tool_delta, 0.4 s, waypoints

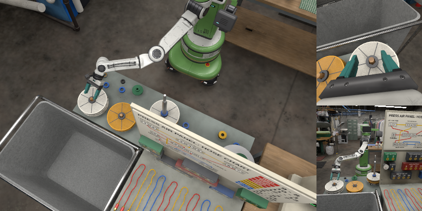R -459 1396 634, -44 62 -65, -83 0 56, 67. Base. Camera 1548, -1 93 37, 100 1 0

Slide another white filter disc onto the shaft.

R477503533500500500500 B500500500
